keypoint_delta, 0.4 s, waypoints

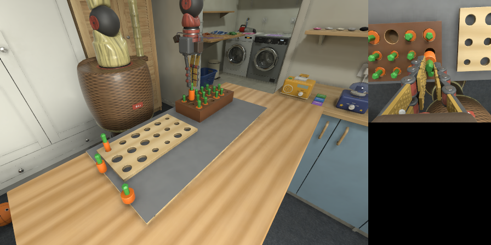R 26 249 694, 0 100 0, -68 0 -73, 13. Camera 419, -1 55 83, 100 2 0

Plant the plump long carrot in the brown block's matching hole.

R500513498490500492507500510
